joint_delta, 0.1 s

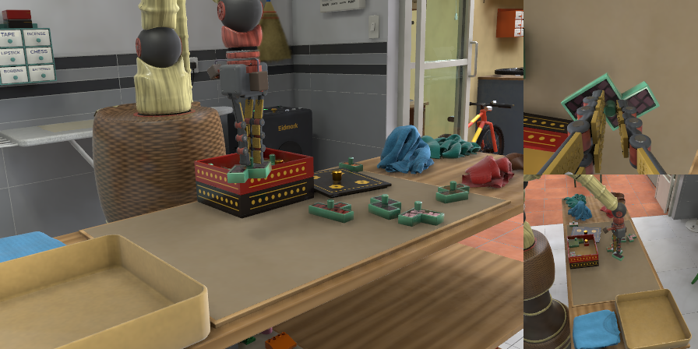R joints 36 18 33 84 0 44 -25, 517 -346 184, 1 0 -100, -18 -98 0, 13. Torso joints 273. Base. Camera 1042 -1245 398, -47 85 -24, 88 47 -4

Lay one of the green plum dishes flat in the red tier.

R481415533599500463363487
